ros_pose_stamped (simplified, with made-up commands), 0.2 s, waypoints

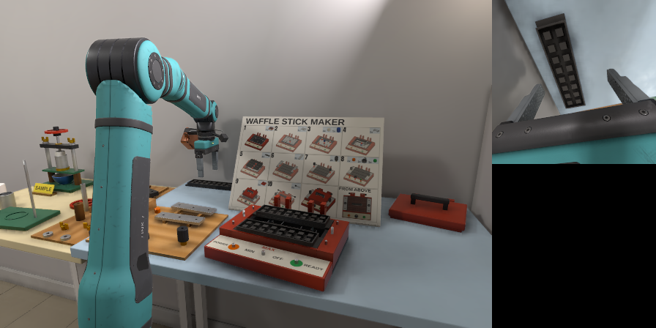R 762 4 64, 0 0 -100, -97 24 0, 103. Camera -349 -310 368, 96 14 -24, 14 -99 -2
pose: {position: {x: 0.7616, y: 0.0044, z: 0.0643}, orientation: {x: 0.618, y: -0.786, z: -0.001, w: 0.001}}
gripper: {position: 0.1032}

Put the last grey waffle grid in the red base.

pose: {position: {x: 0.7596, y: 0.0081, z: 0.0439}, orientation: {x: 0.618, y: -0.786, z: 0.001, w: 0.001}}
